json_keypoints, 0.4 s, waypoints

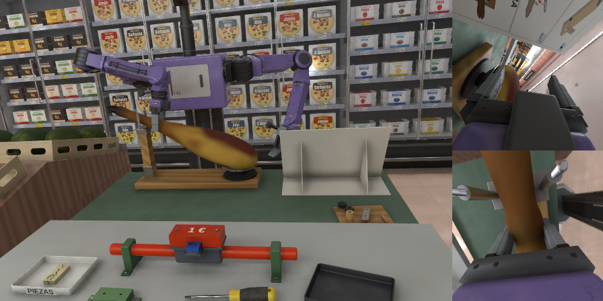R 320 -104 1060, 0 -17 -99, -100 2 -1, 59. L 289 389 952, 95 -31 -3, 13 32 94, 94. Base. Camera 1749 457 1383, -94 -18 -29, -16 98 -9
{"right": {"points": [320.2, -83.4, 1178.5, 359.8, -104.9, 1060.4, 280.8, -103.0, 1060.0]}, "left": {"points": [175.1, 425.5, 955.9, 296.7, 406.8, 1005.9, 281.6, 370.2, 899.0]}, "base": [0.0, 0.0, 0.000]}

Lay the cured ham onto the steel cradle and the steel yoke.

{"right": {"points": [320.1, -81.3, 1177.6, 367.4, -101.9, 1059.5, 273.4, -98.9, 1058.8]}, "left": {"points": [175.4, 426.9, 955.7, 297.1, 408.3, 1005.7, 282.0, 371.5, 898.9]}}
